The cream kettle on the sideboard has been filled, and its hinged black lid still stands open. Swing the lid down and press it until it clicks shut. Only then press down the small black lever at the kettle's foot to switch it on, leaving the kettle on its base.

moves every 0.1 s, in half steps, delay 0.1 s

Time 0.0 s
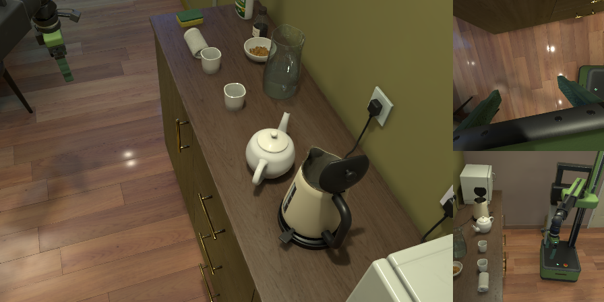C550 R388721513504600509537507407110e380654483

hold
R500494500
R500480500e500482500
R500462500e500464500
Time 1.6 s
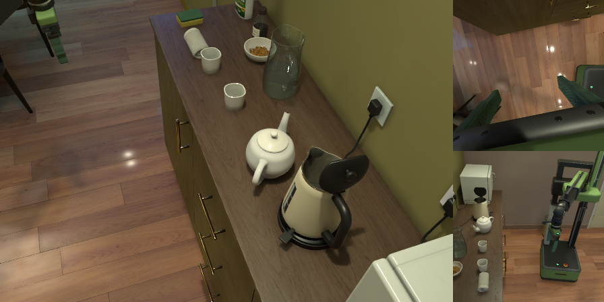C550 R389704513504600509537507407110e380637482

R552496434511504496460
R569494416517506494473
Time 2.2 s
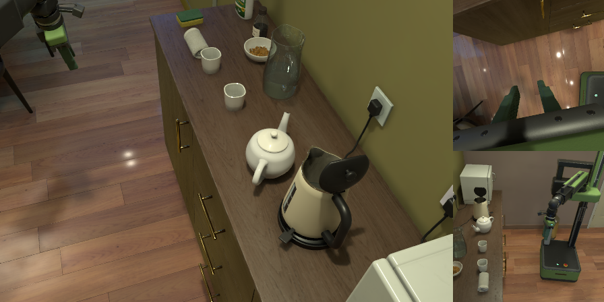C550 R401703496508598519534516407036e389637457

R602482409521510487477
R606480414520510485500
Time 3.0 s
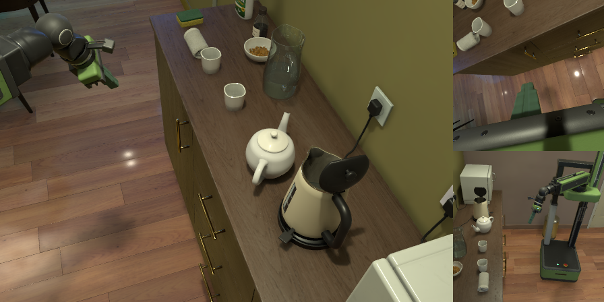C550 R437696467526588539528532409000e406637418

R623474432510512480500
R622474430508514480500
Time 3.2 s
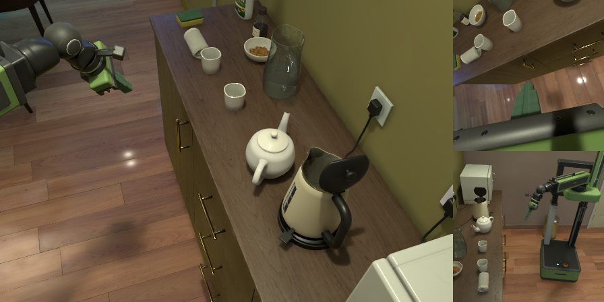C550 R449694459533584542526535410000e411637412

R621472428508514480500
R620474424506514481500
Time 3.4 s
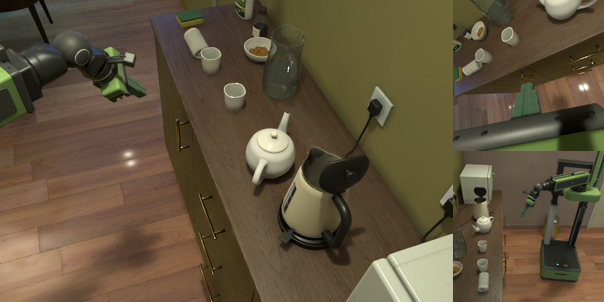C550 R460692453540581543525535410000e416637406

R617474421504512480500
R614474418502512480500
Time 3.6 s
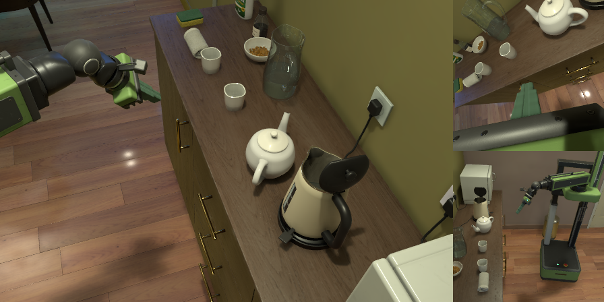C550 R467690448544579543524536410000e421637401

R613476414503514482500
R612476412503514482500
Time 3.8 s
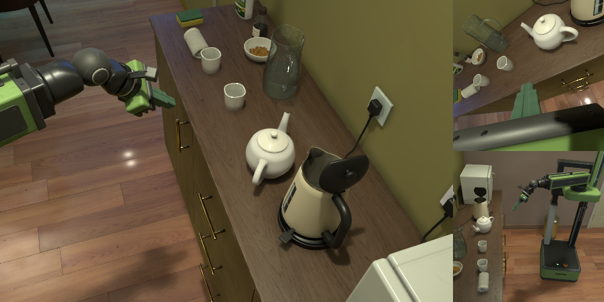C550 R479687440551575542523536409000e426637396

R611478410501514483500
R609478409499514484500
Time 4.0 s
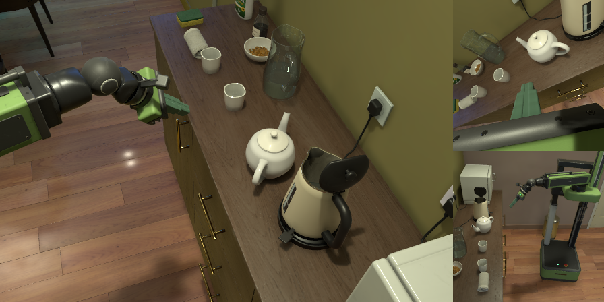C550 R489685432556572541521536409000e431637390

R608480407497514484500
R605482404497514484500
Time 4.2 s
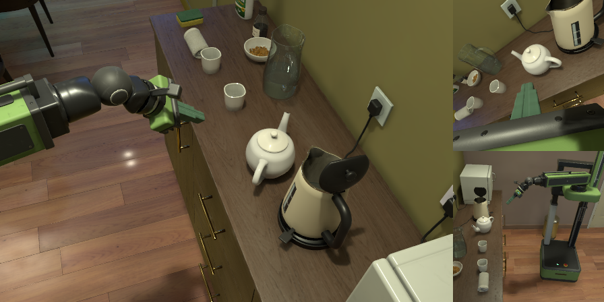C550 R495684426560570539520535408000e436637385

R605482404496514487500
R603484403496514487500
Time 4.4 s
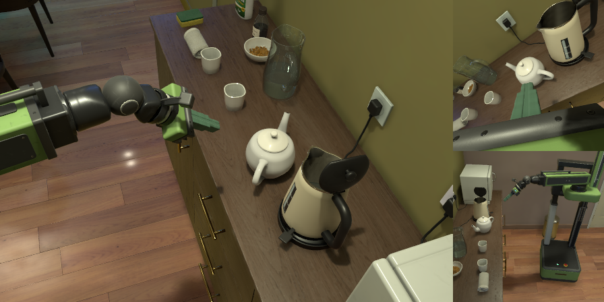C550 R507682416565567536517533407000e441637381

R604484402494514489500
R602488401494514489500
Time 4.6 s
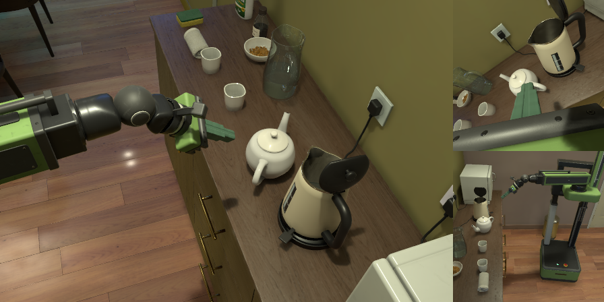C550 R515681408569565533515532406000e446637376

R602488401492512490500
R602490401493512492500
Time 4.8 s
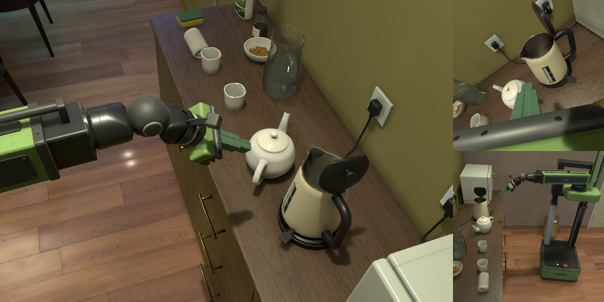C550 R524680399572564529512530405000e452637371

R601490399493512492500
R599492399492514494500
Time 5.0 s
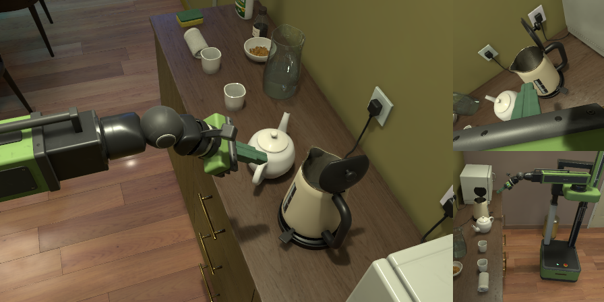C550 R532679391574562525510527404000e459637366

R597492400492512494500
R591494406492512496500
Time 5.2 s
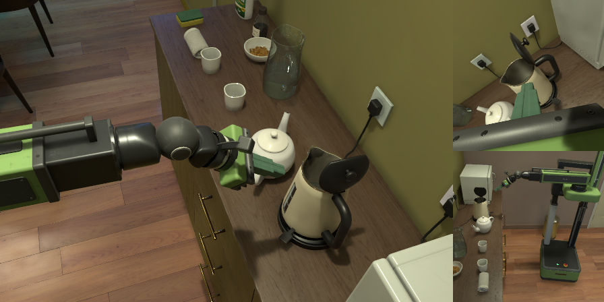C550 R538679384576561523508526404000e465637361

R582496416493510498500
R562496433495508497500
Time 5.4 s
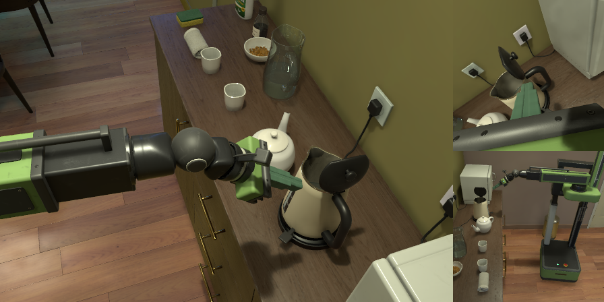C550 R548678374578561518504523403000e472637356

R544496454
R523498473497504499500
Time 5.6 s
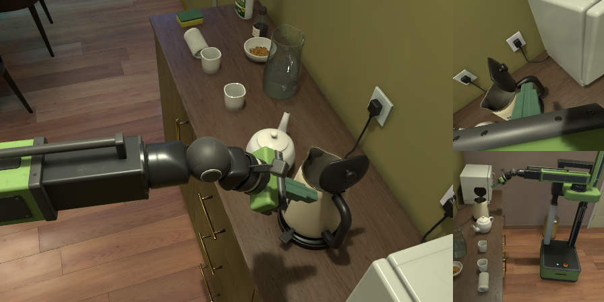C550 R554678367578561515502522402000e477637353

hold
R503500497
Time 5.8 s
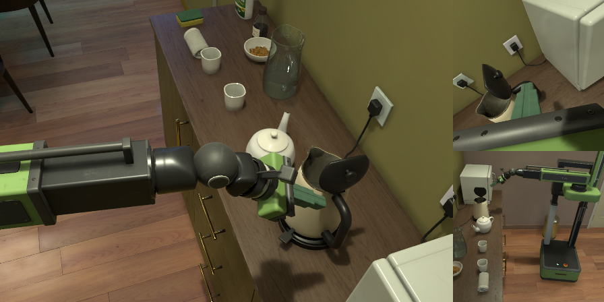C550 R557678364578561514501521402000e480637351

hold
hold
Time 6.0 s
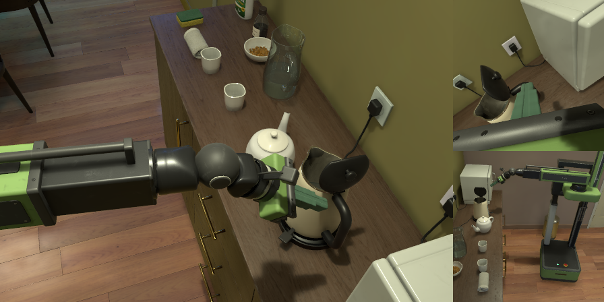C550 R557678364578561513500521402000e480637351

R513500506
R527502512500498500500
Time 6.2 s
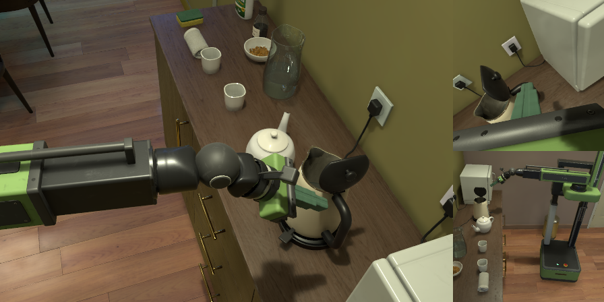C550 R557678364579561513500521402000e480637351

R549504522
R565506531501498502500
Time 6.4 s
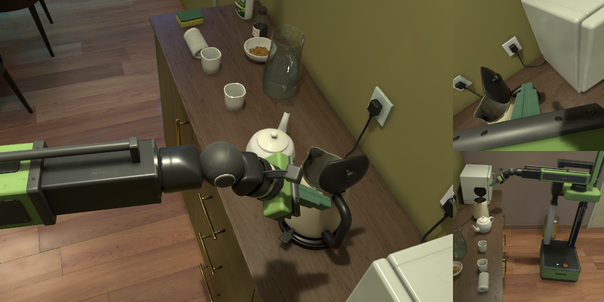C550 R560678365578561513500521402000e482637352

R577506540499496503500
R577506546499496504500
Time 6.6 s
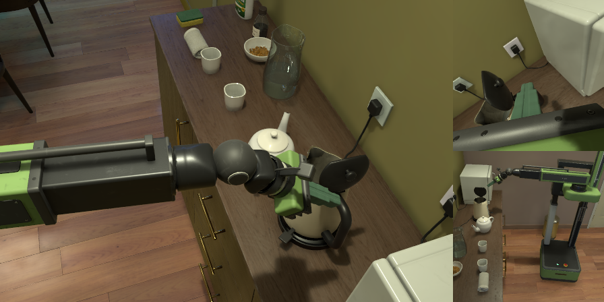C550 R566678367578561514501521402000e487637353

R570504551499496504500
R558504553499496504500
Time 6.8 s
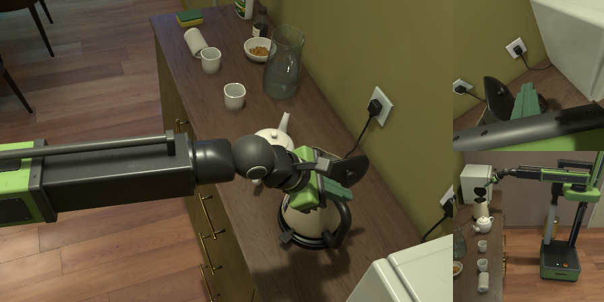C550 R572679371577562514502520402000e494638356

R537504549499494503500
R517504545
